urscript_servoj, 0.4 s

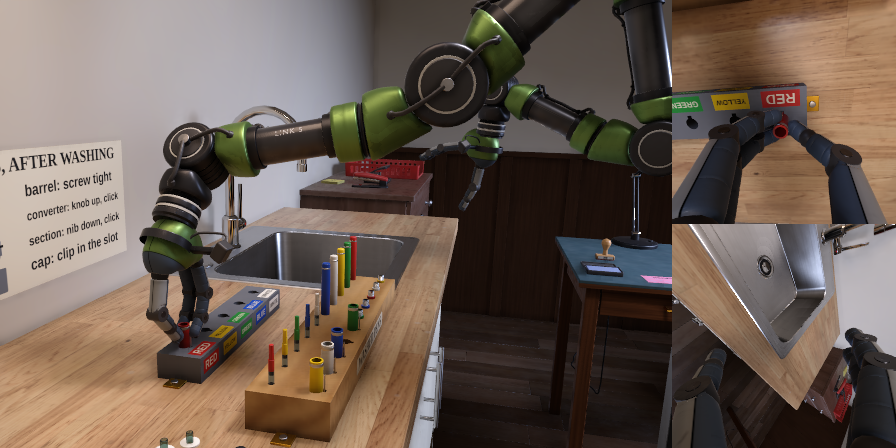R joints 20 -22 137 0 -108 2, 392 -338 201, 67 -27 -70, 64 -26 72, 126, tips 0 -75 146, 12 74 147, -12 74 147. L joints 9 39 41 -37 -73 -98, 666 371 63, -5 -6 -100, 13 99 -6, 5, tips 0 12 145, 12 -11 147, -12 -10 147. Torso joints 830. Base. Camera 260 1032 365, 27 -94 -20, -96 -28 2
servoj([0.3535, -0.3879, 2.3859, 0.0011, -1.8937, 0.0337]) # right
rq_move(0) # right
set_thumb([0.000, -0.075, 0.146]) # right
set_index([0.012, 0.074, 0.147]) # right
set_middle([-0.012, 0.074, 0.147]) # right
servoj([0.1580, 0.6724, 0.7119, -0.6446, -1.2755, -1.7166]) # left
rq_move(245) # left
set_thumb([0.000, 0.012, 0.145]) # left
set_index([0.012, -0.011, 0.147]) # left
set_middle([-0.012, -0.010, 0.147]) # left
set_torso([0.830])
set_base([0.000, 0.000, 0.0000])

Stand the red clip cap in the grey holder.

servoj([0.3540, -0.3887, 2.3869, 0.0012, -1.8937, 0.0331]) # right
servoj([0.1572, 0.6535, 0.7715, -0.6381, -1.3085, -1.7413]) # left
rq_move(226) # left
set_thumb([0.000, 0.017, 0.146]) # left
set_index([0.012, -0.016, 0.147]) # left
set_middle([-0.012, -0.017, 0.147]) # left
set_base([0.000, 0.000, -0.0001])
